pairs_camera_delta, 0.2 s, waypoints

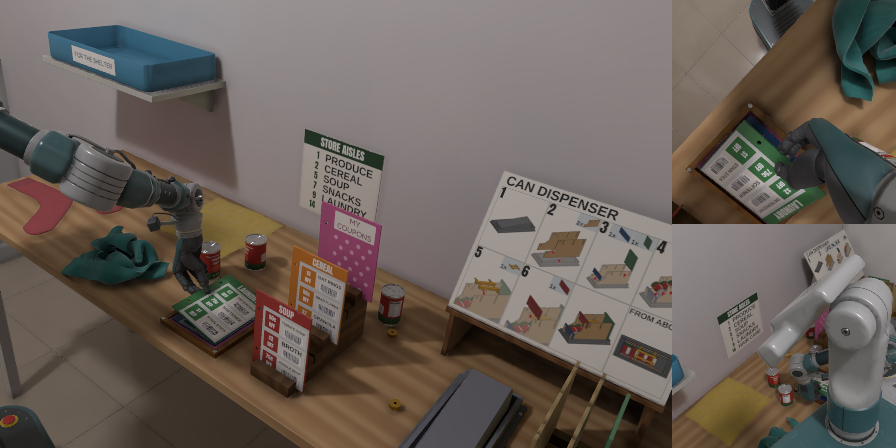R -308 157 1367, 58 81 -7, -65 52 56, 0, tips 15 40 123, 23 55 125, 7 53 126, -10 43 56, -22 42 51. Base. Camera 861, 10 -88 -47

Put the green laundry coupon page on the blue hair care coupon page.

position x=-2 y=+6 z=+4 rotation rx=+0.0 ry=+0.3 rz=+0.3 grip=+1 thumb thumb_x=+0 thumb_y=+12 thumb_z=-4 index index_x=-2 index_y=-7 index_z=-2 middle middle_x=-1 middle_y=-8 middle_z=-5 ring ring_x=+0 ring_y=+0 ring_z=+0 little little_x=+0 little_y=+0 little_z=+0 | base forward=+0 left=+0 turn_left=+0.0
